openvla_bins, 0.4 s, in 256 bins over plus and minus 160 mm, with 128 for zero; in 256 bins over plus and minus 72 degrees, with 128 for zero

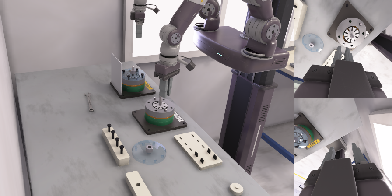R -45 -340 1626, -6 88 47, -8 -48 88, 56. L 68 -20 1156, -6 88 47, 64 -33 70, 14. Base. Camera 1527, 6 -88 -47

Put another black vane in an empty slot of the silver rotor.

128 128 128 128 128 128 152 165 186 82 127 146 138 37 128 128 128
